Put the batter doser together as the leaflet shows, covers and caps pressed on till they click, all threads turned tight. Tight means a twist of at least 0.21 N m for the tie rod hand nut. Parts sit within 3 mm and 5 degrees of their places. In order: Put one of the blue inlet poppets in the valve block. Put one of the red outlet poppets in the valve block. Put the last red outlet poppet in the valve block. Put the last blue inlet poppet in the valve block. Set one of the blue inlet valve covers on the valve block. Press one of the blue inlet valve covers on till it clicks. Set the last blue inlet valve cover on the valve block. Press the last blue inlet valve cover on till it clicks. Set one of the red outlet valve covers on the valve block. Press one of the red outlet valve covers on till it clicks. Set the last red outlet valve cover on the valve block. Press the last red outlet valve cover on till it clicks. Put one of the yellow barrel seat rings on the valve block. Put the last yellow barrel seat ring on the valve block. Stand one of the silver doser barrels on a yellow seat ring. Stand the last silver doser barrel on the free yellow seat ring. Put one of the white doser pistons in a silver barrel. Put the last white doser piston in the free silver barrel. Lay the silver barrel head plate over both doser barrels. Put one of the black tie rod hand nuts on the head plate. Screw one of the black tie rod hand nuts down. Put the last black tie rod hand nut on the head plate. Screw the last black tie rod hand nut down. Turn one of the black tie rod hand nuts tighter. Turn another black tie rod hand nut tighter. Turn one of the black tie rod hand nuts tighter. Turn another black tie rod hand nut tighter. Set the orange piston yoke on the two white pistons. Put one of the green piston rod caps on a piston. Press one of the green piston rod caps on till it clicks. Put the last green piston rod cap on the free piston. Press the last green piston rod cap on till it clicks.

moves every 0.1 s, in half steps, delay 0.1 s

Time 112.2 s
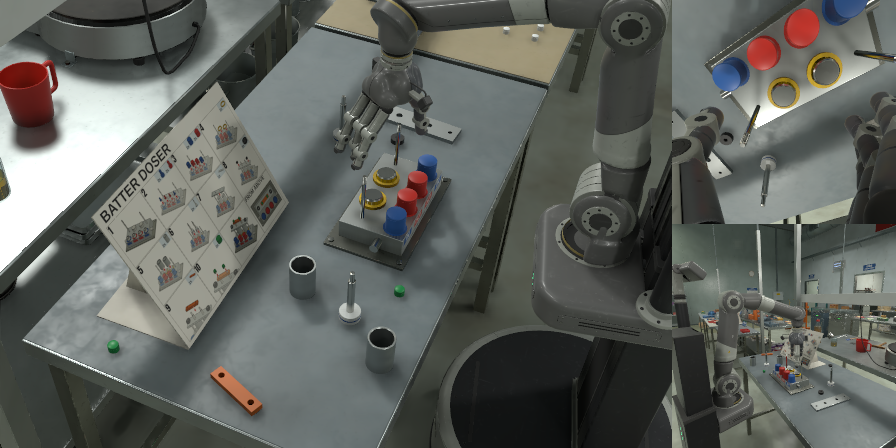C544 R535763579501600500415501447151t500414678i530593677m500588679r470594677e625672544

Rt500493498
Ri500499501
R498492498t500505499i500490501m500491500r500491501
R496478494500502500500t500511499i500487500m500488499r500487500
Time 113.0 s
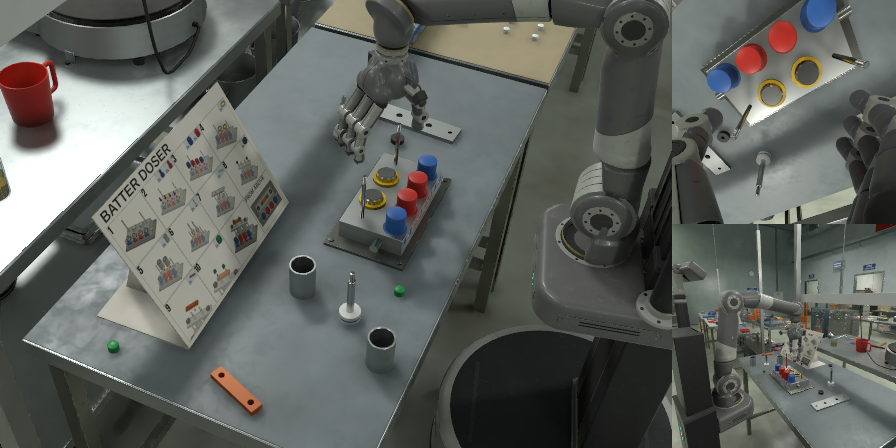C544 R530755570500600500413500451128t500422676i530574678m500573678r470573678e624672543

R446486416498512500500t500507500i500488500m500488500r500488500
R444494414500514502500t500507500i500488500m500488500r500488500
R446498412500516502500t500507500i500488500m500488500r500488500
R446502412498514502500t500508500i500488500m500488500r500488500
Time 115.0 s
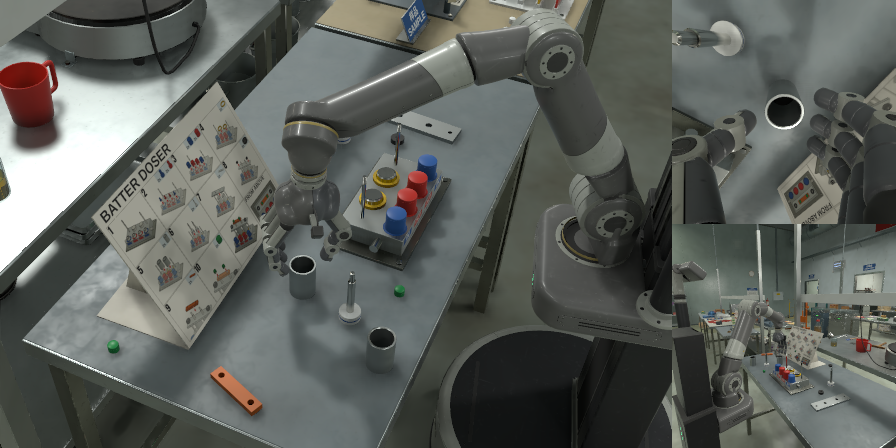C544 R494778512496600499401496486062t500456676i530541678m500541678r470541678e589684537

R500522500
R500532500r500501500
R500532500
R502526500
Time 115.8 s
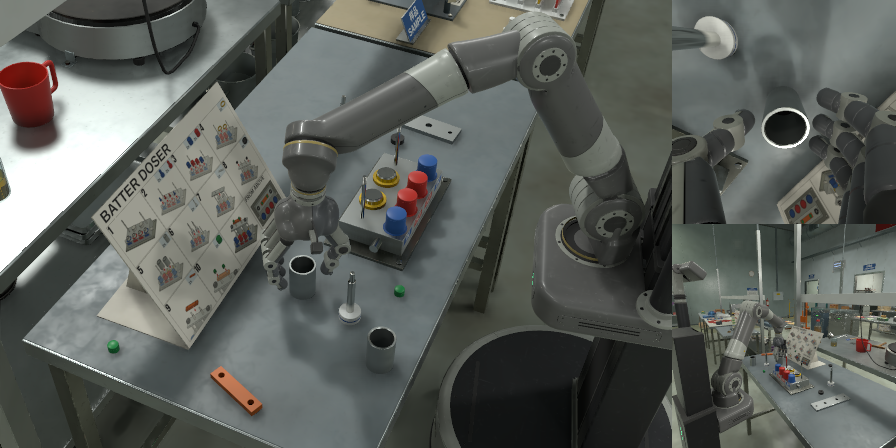C544 R494788512496600499401496485064t500455676i530543678m500543678r470542678e587686536

Rt500504500i500496500m500496500r500496500
Rt500512500i500488500m500488500r500488500
Rt500512500i500488500m500488500
Rt500512500i500488500m500488500r500488500
Rt500513500i500488500m500500499r500488500
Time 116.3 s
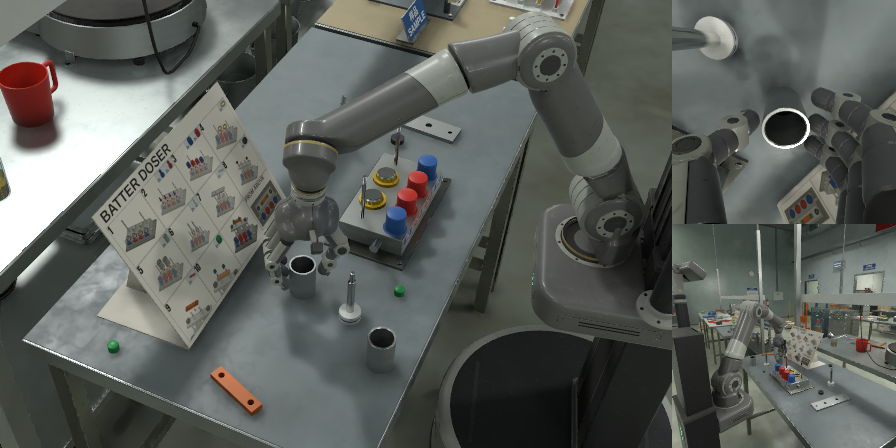C544 R494788512496600499401496485047t500464676i530533678m500534679r470532678e587685537

Rt500503499i500499500m500498499r500500499
Rt500507497i500500499m500494498r500500499
Rt500508497i500500499m500488498r500500499
Rt500510496i500498498m500487497
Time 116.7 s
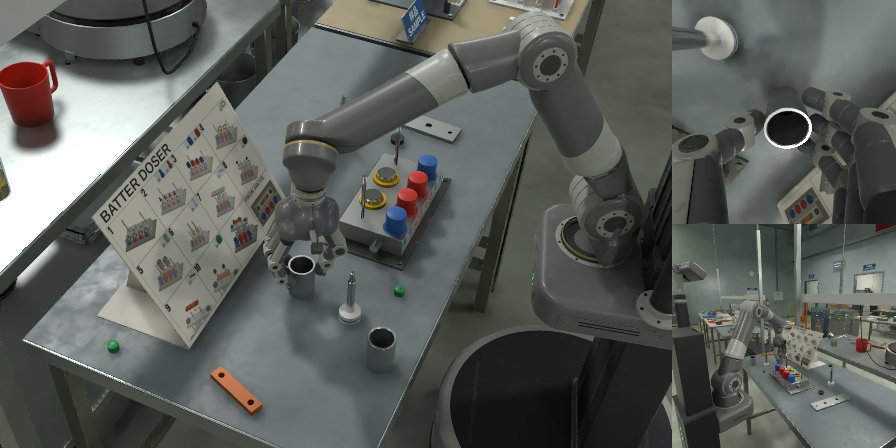C544 R494788512496600499401496485046t500468676i530528678m500536678r470528677e587686537

Rt500512497i500496499m500486498r500496499
hold
Rt500511497
Rm500485497r500498500
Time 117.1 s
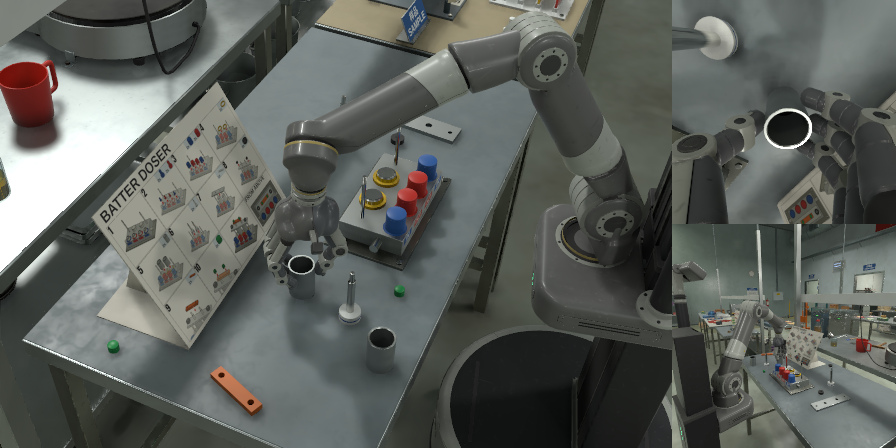C544 R494787512496600499401496485044t500469675i530524677m500536679r470525676e587685537

R500498502i500499500
R500484502
R504468506500502500500
R513448517
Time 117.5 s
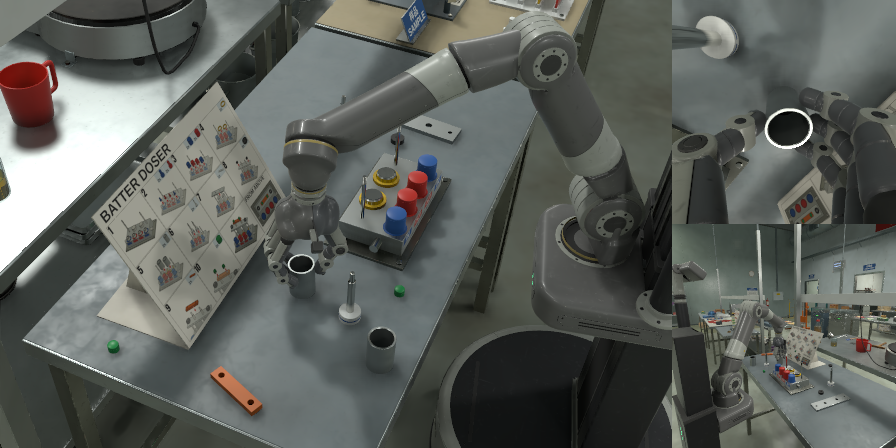C544 R494785512496600499401496486044t500469675i530523676m500536679r470523677e588685537

R521432531500502500500
R530422543500504500500
R536422550500506500500
R539424556500506500500
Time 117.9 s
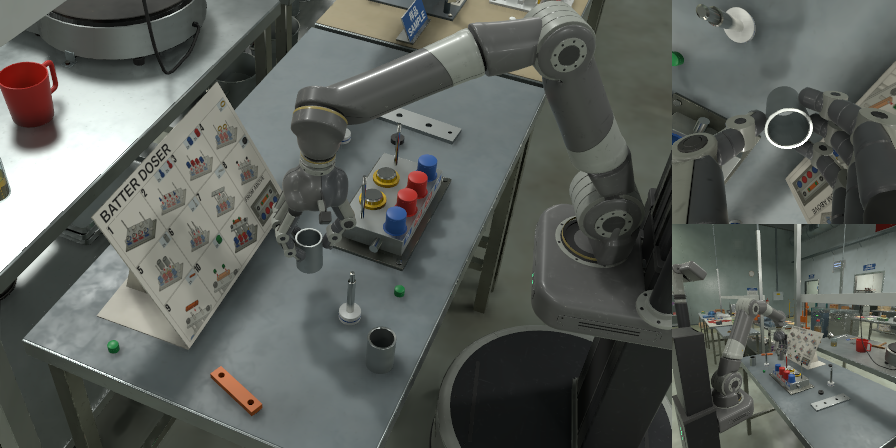C544 R499771520495600499401495488044t500469675i530523676m500536679r470523677e599679539

R541426558500506500500
R543428560500508500500
R543428562500508500500
R543430562500506500500
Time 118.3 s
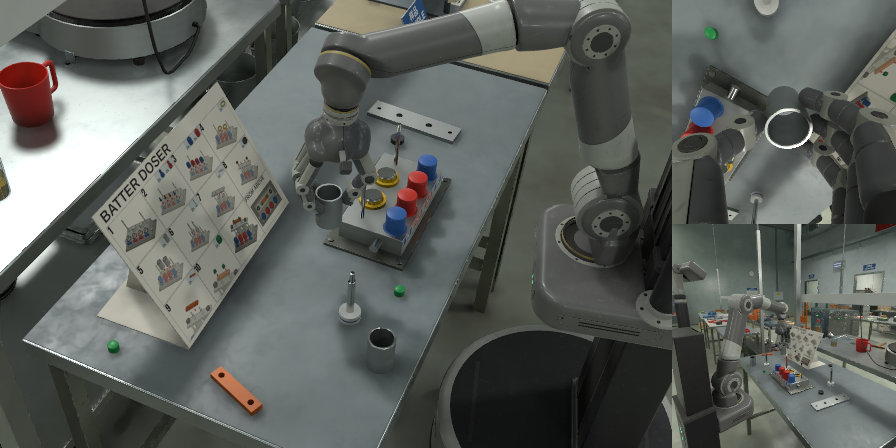C544 R508754533494600499400494494044t500469675i530523676m500536679r470523677e612675541

R545436564502508500500
R549446570502508500500
R551460574500506498500i500499500m500484496r500499500
R549494572500506498500
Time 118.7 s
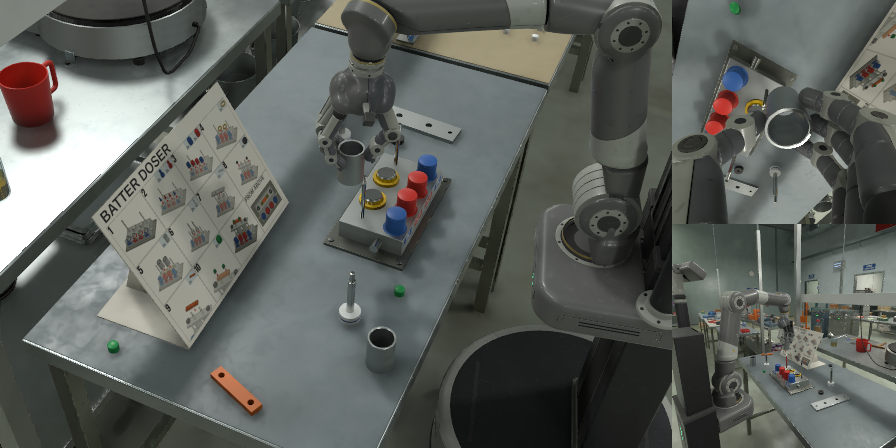C544 R519742548493600500400493499044t500469675i530523676m500536679r470523677e623672541

R543532564500508500500
R532564545500506500500
R521584529502506500500
R513588515
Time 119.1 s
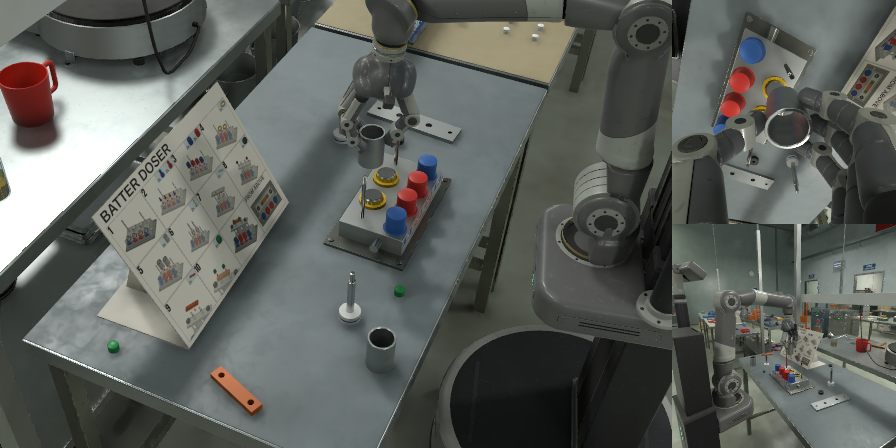C544 R527751560493600500400493504044t500469675i530522676m500536679r470522677e628672541

R506578510500504500500
R502558504
R502538502
R502516500
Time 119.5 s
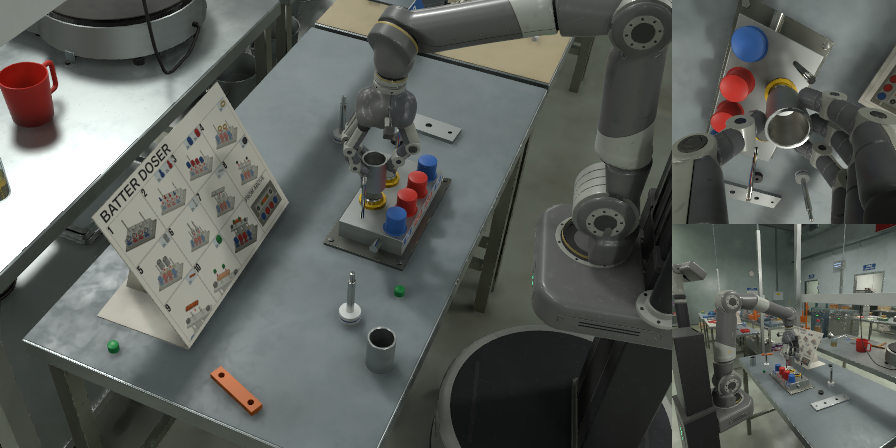C544 R528767562493600500400493506044t500469675i530522676m500536679r470522677e626672542

hold
R500498500
hold
hold
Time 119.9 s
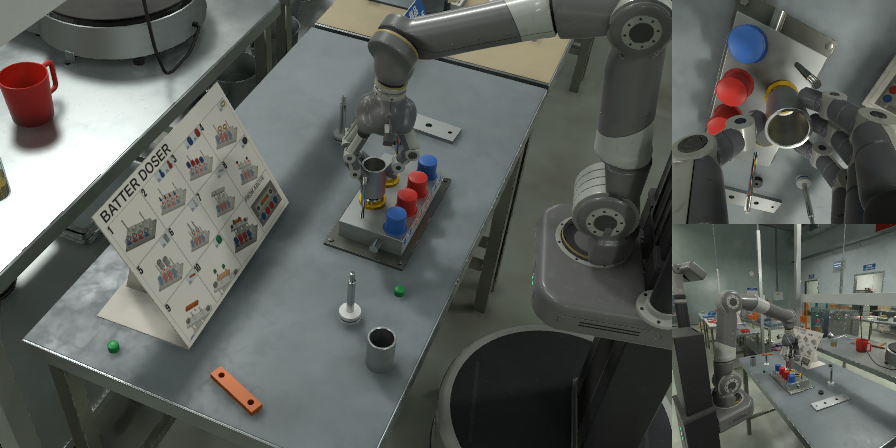C544 R529768562493600500400493506044t500469675i530522676m500536679r470522677e626672542

R500500500502500502500
R502502500
R502504498
R500506500
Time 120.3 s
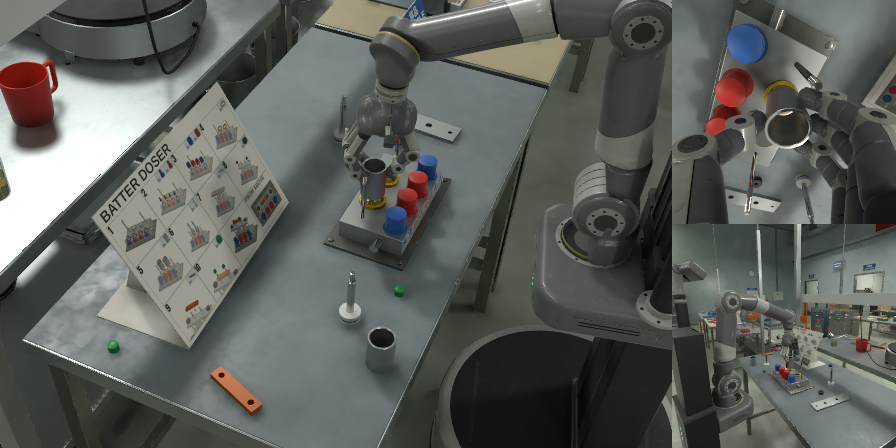C544 R529770562492600501400492506044t500469675i530522676m500536679r470522677e627672542

R500508500
R502508500
R502508500
R500508500
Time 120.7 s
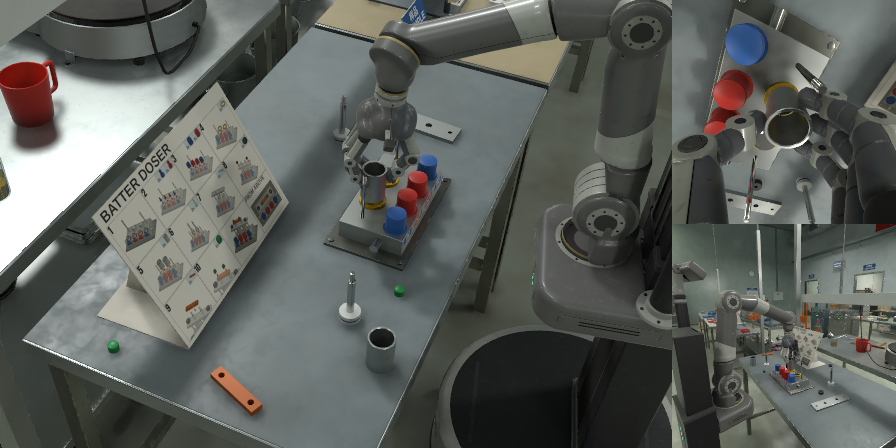C544 R529772562492600501400492506044t500469675i530522676m500536679r470522677e626672542

R500508500
R500506500
hold
hold
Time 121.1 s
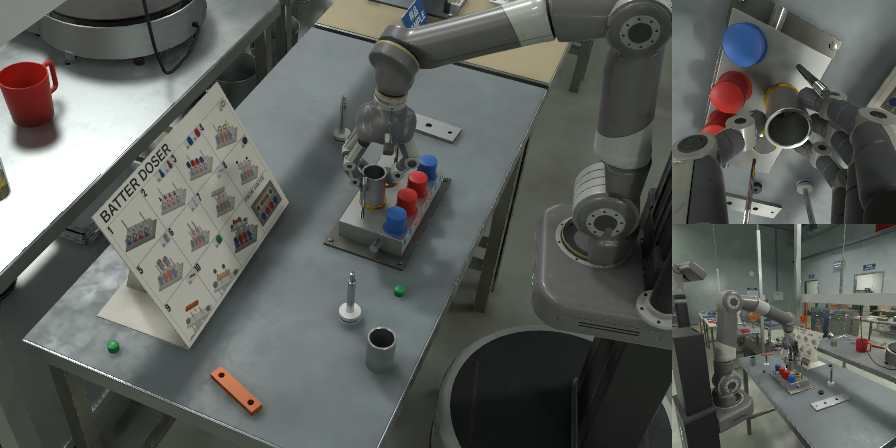C544 R529773562492600501400492506046t500468676i530522676m500537679r470522677e626672542

hold
R500500500t500505499m500491498
Rt500499500m500499500
Rt500498500i500502500m500502500r500502500
Rt500497500i500503500m500503500r500503500
Rt500497500i500505500m500504500r500505500
Rt500492500i500512501m500507500r500512501
Rt500491500i500514501m500506499r500514501
Ri500512501m500501499r500512501
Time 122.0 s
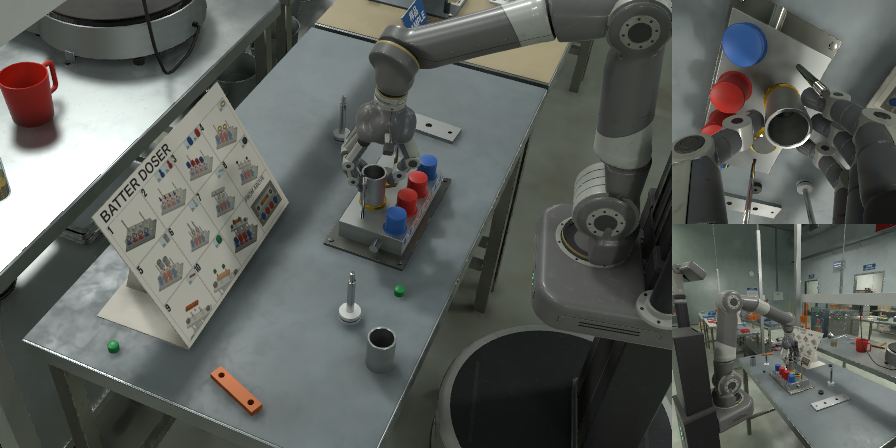C544 R529773562492600501400492506056t500463676i530530677m500542679r470530677e626672542

Ri500508501m500497499r500508501
hold
R500492500
R500476500
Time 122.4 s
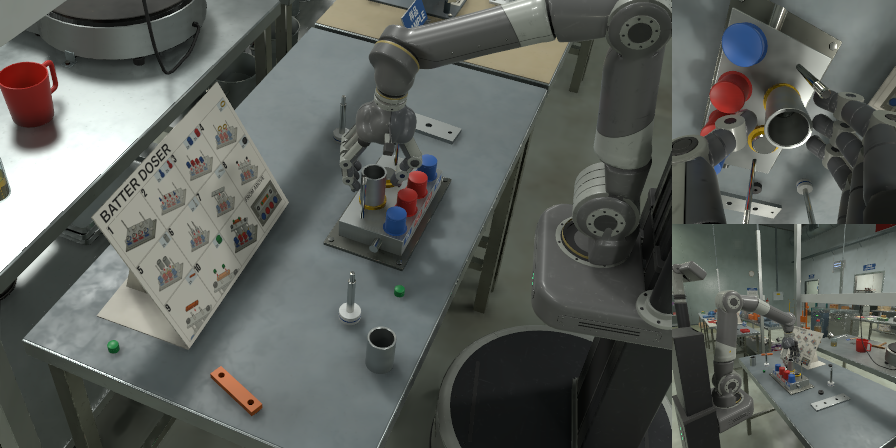C544 R529773562492600501400492506060t500458676i530540678m500541678r470540678e626672542

R500454500t500497500i500503500m500501500r500503500
R500432496
R501420482t500498500i500502500r500502500
R500418460m500501500
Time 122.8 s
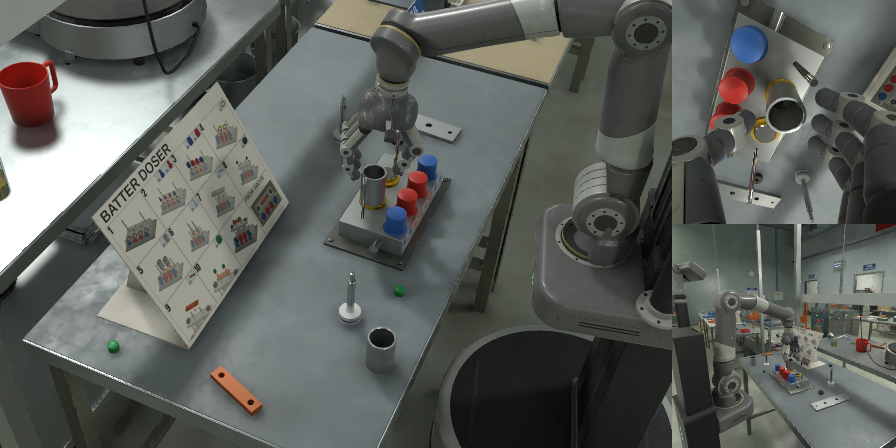C544 R529761561492600501401492506063t500456676i530542678m500541678r470542678e630672541

R499438434
R498472412500500498500
R498500400
R499514398500500498500
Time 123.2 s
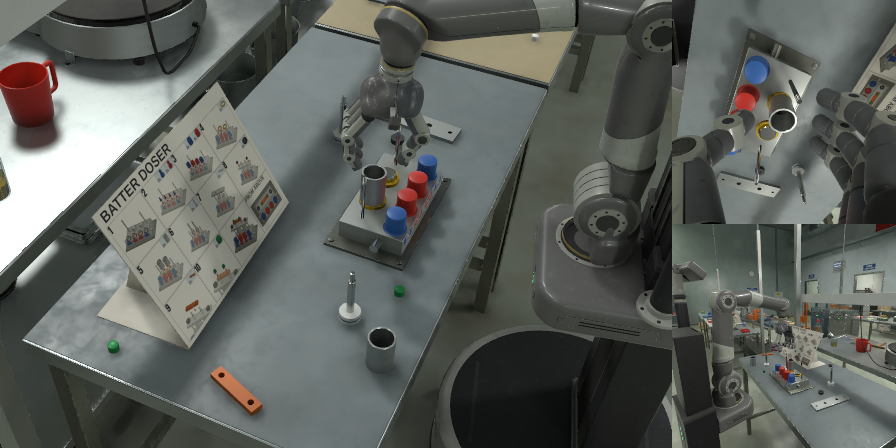C544 R528751542493600501400493506063t500456676i530542678m500542678r470542678e632672539

R499520398
R499522398498500498500
R500522400
R498522400
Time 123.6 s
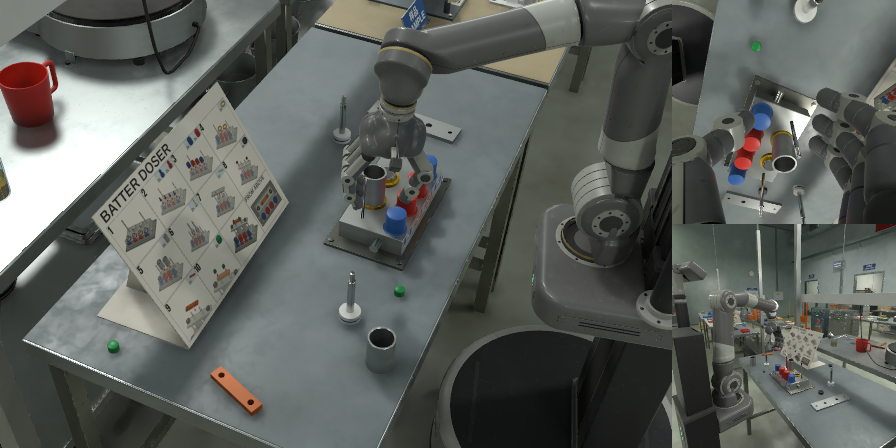C544 R528755519494600501400494507063t500456676i530542678m500542678r470542678e629672537

R500522400498500498500
R500522400
R497522398
R499520398
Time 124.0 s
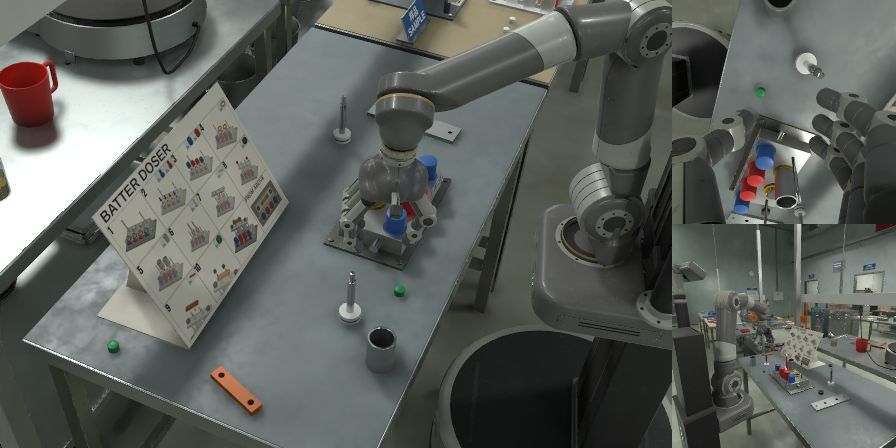C544 R528760499495600501400495507063t500456676i530542678m500542678r470542678e620673535

R500524400
R500528402498500500500
R498540416
R499556438
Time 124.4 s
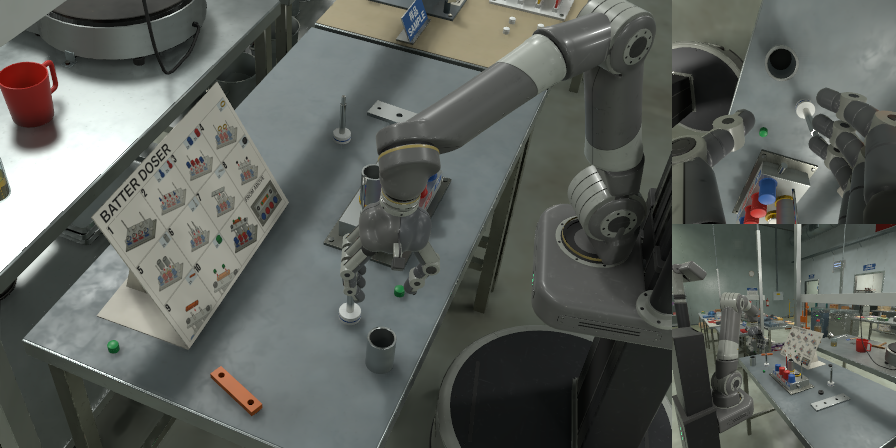C544 R528766477495600501400495507063t500456676i530542678m500542678r470542678e610676531

R500558464498500500500
R499548486
R500530498
R500512500
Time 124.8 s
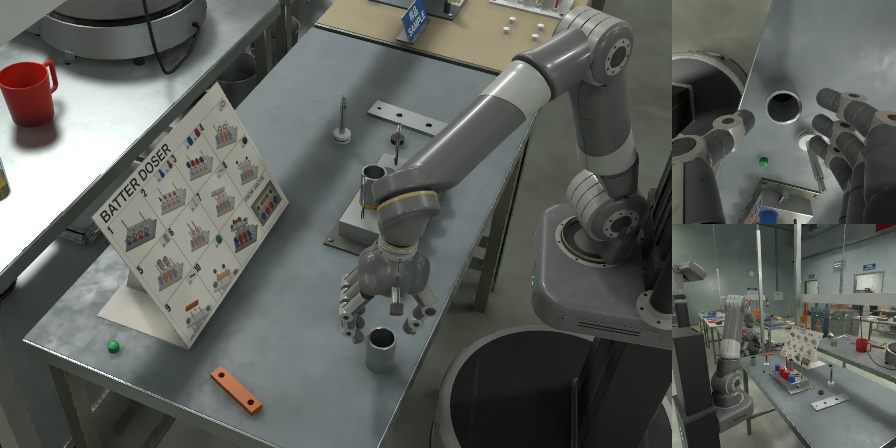C544 R528777470496600501400496507063t500456676i530542678m500542678r470542678e604678528

R500502500
hold
hold
R500516502
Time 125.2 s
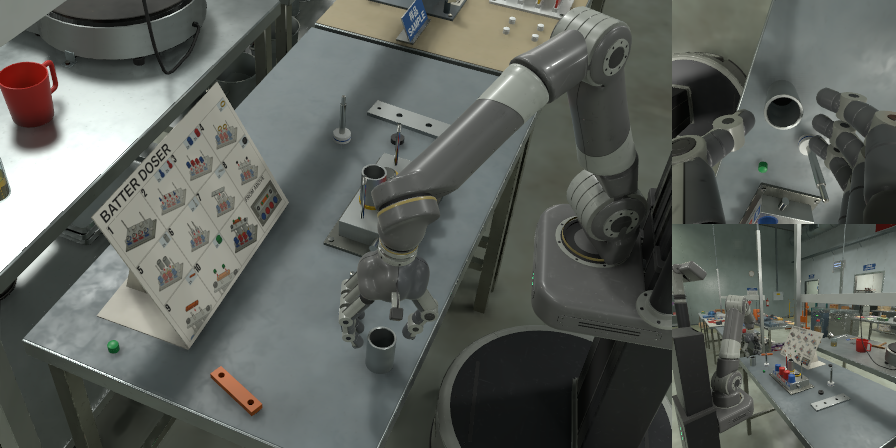C544 R528778470496600500400496507063t500456676i530542678m500542678r470542678e604678528

R502530502500498498500
R502534502
R500528502
R500522500
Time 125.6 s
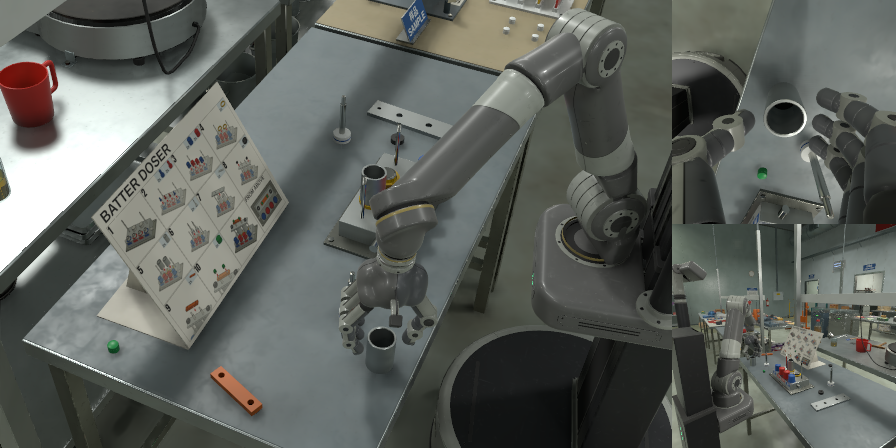C544 R528785470496600500400496506063t500456676i530542678m500542678r470542678e602679528

R500518500
R500510500
hold
hold
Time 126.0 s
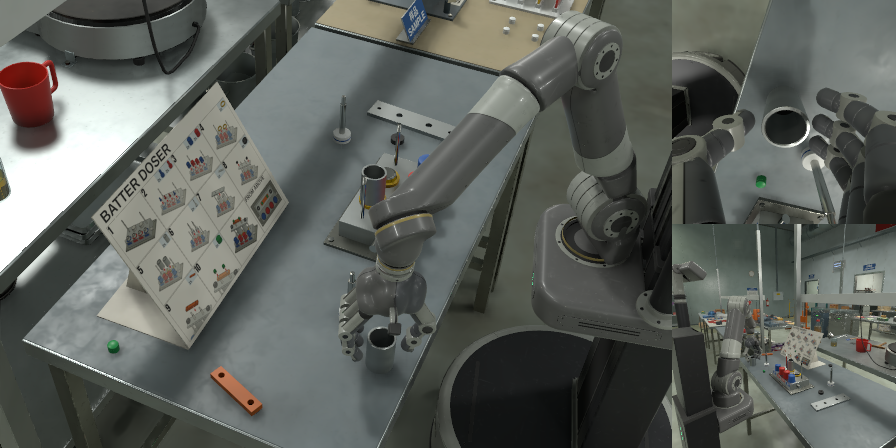C544 R528787470496600500400496506063t500456676i530542678m500542678r470542678e601679528

Rt500508500i500492500m500492500r500491500
Rt500512500i500488500m500488500r500488500
Ri500488500m500488500r500488500
Rt500512500i500488500m500488500r500488500
Rt500499500i500488500m500502500r500488500
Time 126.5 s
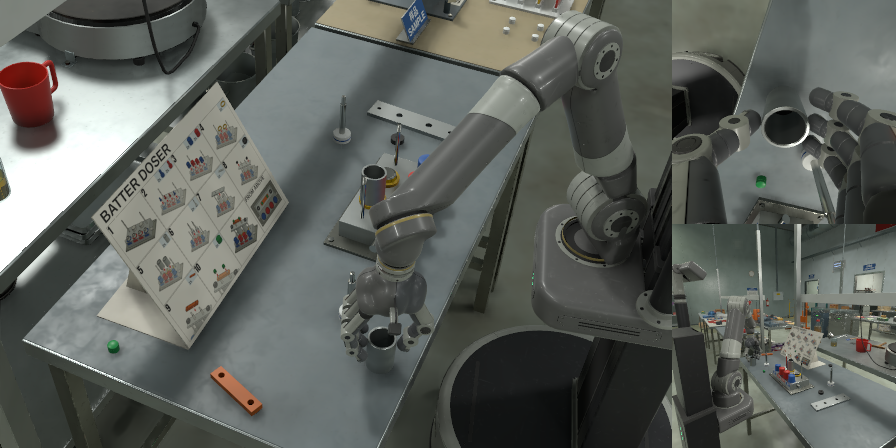C544 R528787470496600500400496506047t500464676i530531678m500534679r470531678e601679528

Rt500504499i500500499m500497499r500500499
Rt500508498i500501499m500494498r500501499
Rt500513496i500501498m500491497r500501498
Rm500491498
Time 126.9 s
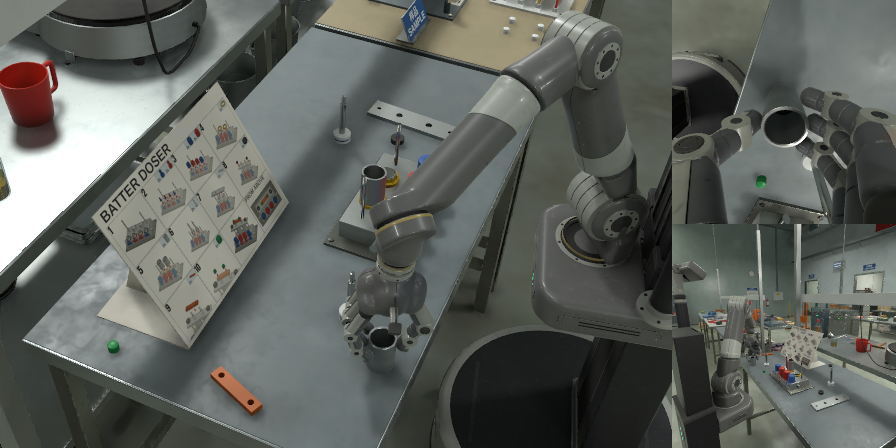C544 R528787470496600500400496506046t500465676i530527677m500534678r470527677e601679528

Rt500513497i500497499m500489498r500496499
Rt500511498m500487498
Rr500498500
Ri500498500m500485497r500499500
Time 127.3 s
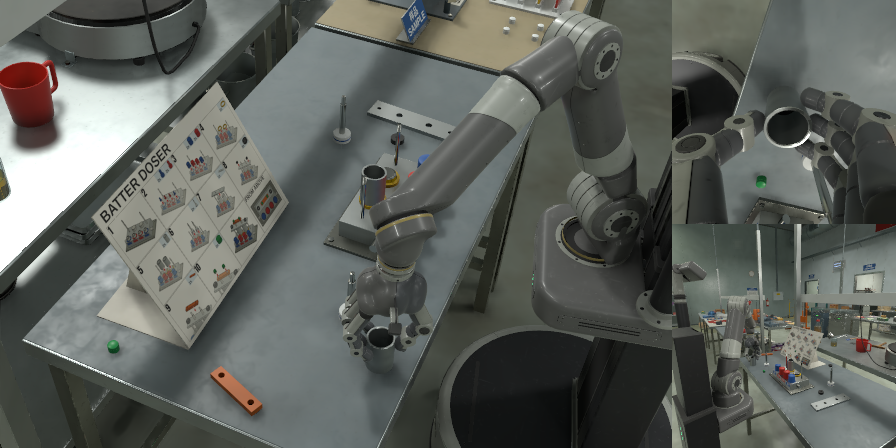C544 R528787470496600500400496506045t500468675i530525676m500536679r470523676e601679528

R500492502r500499500
R500474502
R500450510
R503426526500502500500
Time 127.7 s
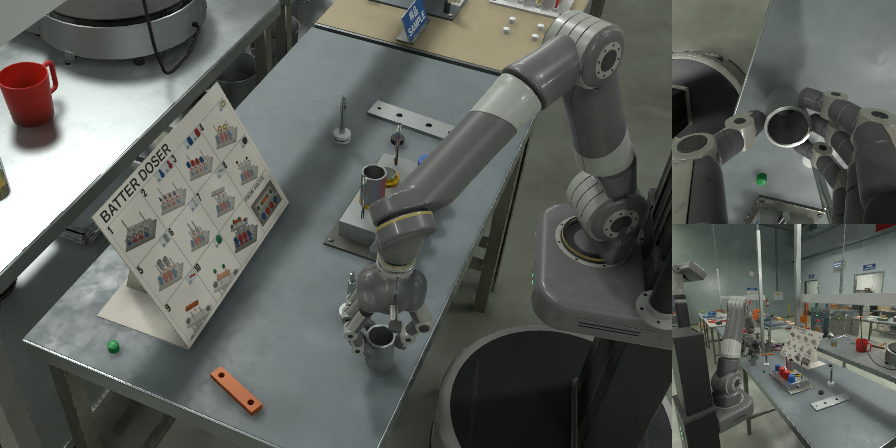C544 R528784470496600500400496506045t500468676i530523676m500536679r470522676e604678529

R504416548
R505420568500502502500
R506430584
R508440592502502500500
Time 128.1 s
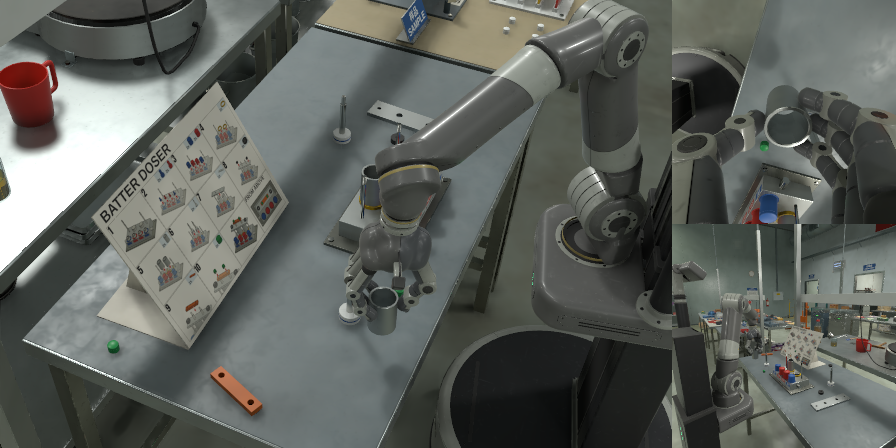C544 R529767483495600500400495508045t500469676i530523676m500536679r470522676e616674533

R508450598502504500500
R509456602
R509460604500502500500
R507464606500504500500
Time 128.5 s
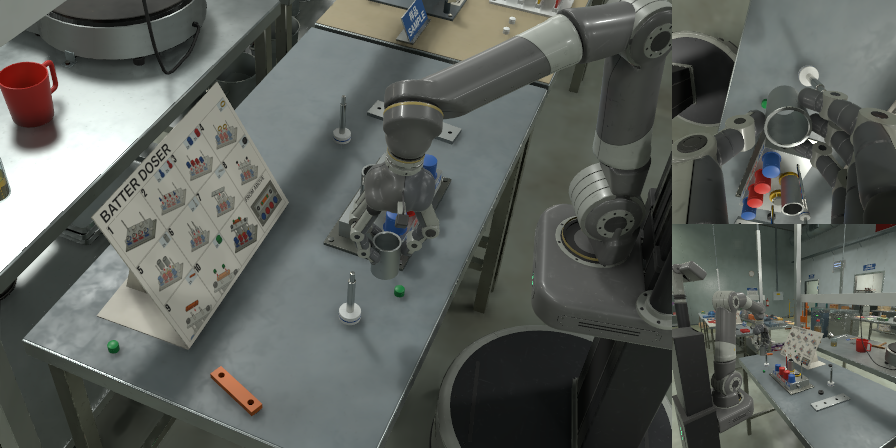C544 R531755507494600500401494510045t500469676i530523676m500536679r470522676e629672537

R507468606
R509468606502502500500
R509470606502504500500
R509472606502504500500
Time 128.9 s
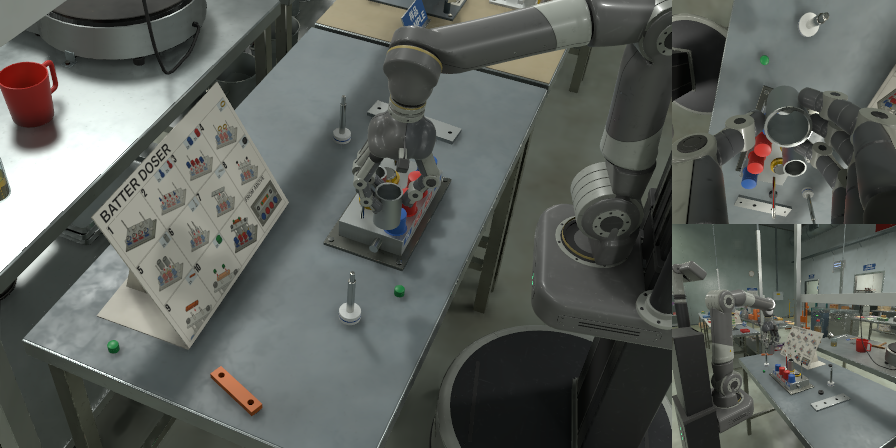C544 R533749528494600500401494512045t500469676i530523676m500536679r470522676e635672538

R507478608
R507484610502502500500
R509494608502504500500
R509506606502504500500
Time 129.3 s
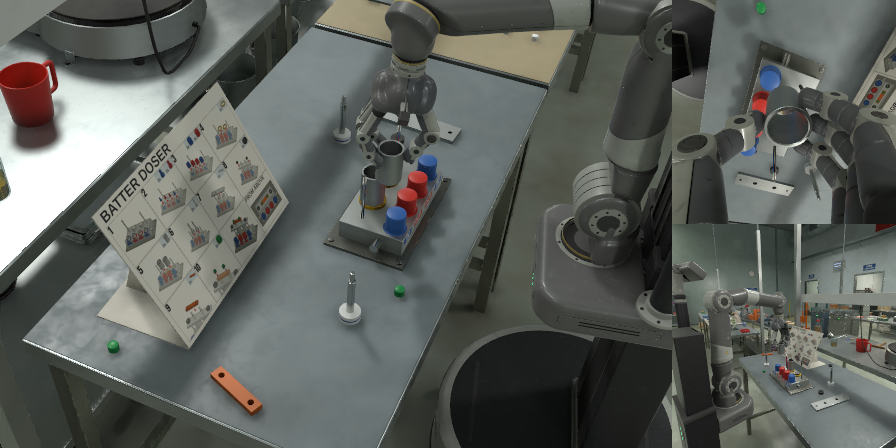C544 R535745555494600500401494514045t500469676i530523676m500536679r470522676e636672539

R507524602
R506546594502502502500
R505566574
R504578546500502502500t500510497i500499500m500484496r500499500
